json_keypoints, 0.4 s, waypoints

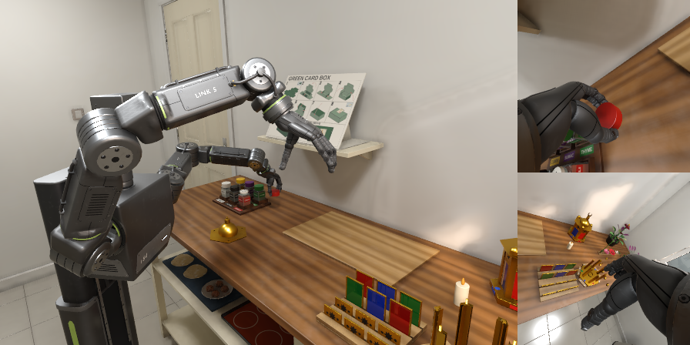R 568 -108 1299, 0 0 -100, 100 0 0, 81, tips 13 -10 103, 18 89 104, 3 90 105, -11 90 102, -24 88 86. L 368 626 968, 1 1 -100, -45 -89 -1, 41, tips 13 -13 104, 20 -66 105, 6 -66 105, -8 -34 48, -18 -34 44. Base. Camera 619 -786 1491, -21 93 -29, 98 20 -5
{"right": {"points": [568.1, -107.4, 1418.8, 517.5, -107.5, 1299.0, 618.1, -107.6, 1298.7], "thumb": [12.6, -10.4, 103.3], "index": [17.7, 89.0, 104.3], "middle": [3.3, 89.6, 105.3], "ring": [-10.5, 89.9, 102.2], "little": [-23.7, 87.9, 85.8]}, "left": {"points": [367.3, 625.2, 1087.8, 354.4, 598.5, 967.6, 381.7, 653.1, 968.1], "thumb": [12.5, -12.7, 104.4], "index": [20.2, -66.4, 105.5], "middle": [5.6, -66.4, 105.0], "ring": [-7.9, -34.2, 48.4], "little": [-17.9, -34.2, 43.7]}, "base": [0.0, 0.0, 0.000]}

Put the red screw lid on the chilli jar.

{"right": {"points": [567.9, -107.3, 1419.0, 517.5, -107.4, 1299.0, 618.1, -107.6, 1298.9]}, "left": {"points": [259.9, 658.6, 1109.7, 254.7, 636.7, 989.6, 264.1, 682.0, 989.8], "thumb": [13.0, -25.5, 102.6], "index": [18.9, -60.0, 104.1], "middle": [5.5, -59.9, 103.6], "ring": [-8.9, -35.2, 47.4], "little": [-17.9, -35.2, 42.8]}}
